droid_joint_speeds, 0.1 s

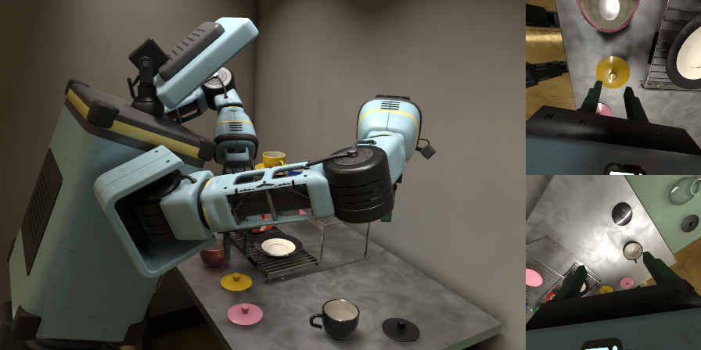R joints 135 48 -96 91 104 -100 -107, 521 -294 287, 0 -1 -100, -50 -87 1, 100. L joints 139 -2 -118 118 101 -53 9, 303 -33 93, 0 -1 -100, 98 -19 0, 40. Torso joints 435. Base. Camera -167 -974 666, 47 82 -32, 87 -49 3

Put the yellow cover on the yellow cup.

[-0.01, 0.00, 0.00, 0.00, 0.00, 0.01, 0.00, 0.09, -0.01, -0.04, -0.10, -0.01, -0.04, 0.10, 0.01, 0.64, 0.002, 0.000, 0.000, 0.00]
